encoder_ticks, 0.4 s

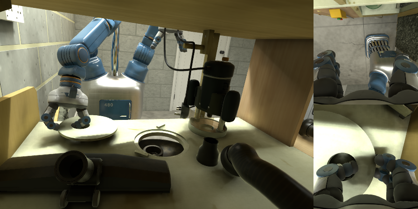R joints -36 71 -65 79 59 35 42, 666 -177 52, 44 -8 -89, 17 -97 17, 27, tips 0 -24 106, 17 25 109, -15 25 109. L joints -9 5 1 101 -20 78 105, 395 210 303, 0 0 -100, 0 -100 0, 115, tips 0 72 116, 15 -71 117, -15 -71 117. Torso joints 45. Camera 1201 -71 306, -91 28 -31, 27 96 9
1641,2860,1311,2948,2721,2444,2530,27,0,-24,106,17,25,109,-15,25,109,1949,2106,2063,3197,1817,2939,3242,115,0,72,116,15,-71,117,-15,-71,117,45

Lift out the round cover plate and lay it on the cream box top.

1630,2894,1297,2949,2710,2420,2548,12,0,-9,96,13,9,98,-15,10,101,1949,2106,2063,3197,1817,2939,3242,115,0,72,116,15,-71,117,-15,-71,117,45
